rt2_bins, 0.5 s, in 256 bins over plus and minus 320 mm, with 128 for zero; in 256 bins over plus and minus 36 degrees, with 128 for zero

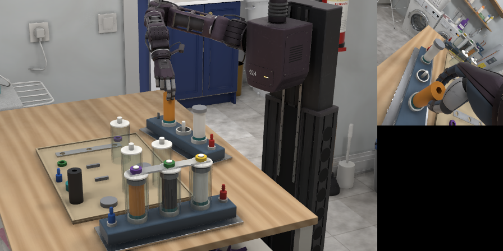R 408 -138 149, -1 2 -100, 47 89 2, 38, tips 13 12 104, 19 63 105, 5 63 105, -8 36 47, -18 35 43. Base. Camera 1630 1384 847, -60 -70 -38, -76 65 1

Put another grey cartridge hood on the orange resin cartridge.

0 151 144 135 126 128 92 34 128 126 128 128 131 128 128 131 128 128 127 130 128 127 130 128 128 128
